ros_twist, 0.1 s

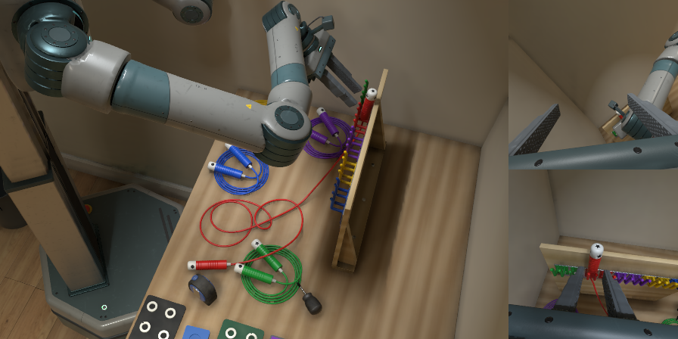R 701 -233 310, 58 -45 -68, -61 -79 1, 36. L 564 -56 641, 64 -71 -29, -75 -51 -41, 128. Camera 181 -1086 1426, 17 53 -83, 95 -31 -1

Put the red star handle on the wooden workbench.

right_twist: {linear: {x: 0.046, y: -0.040, z: -0.034}, angular: {x: 0.00, y: 0.00, z: 0.00}}
right_gripper: {position: 0.036}
left_twist: {linear: {x: 0.001, y: -0.004, z: -0.001}, angular: {x: 0.00, y: 0.00, z: 0.00}}
left_gripper: {position: 0.128}
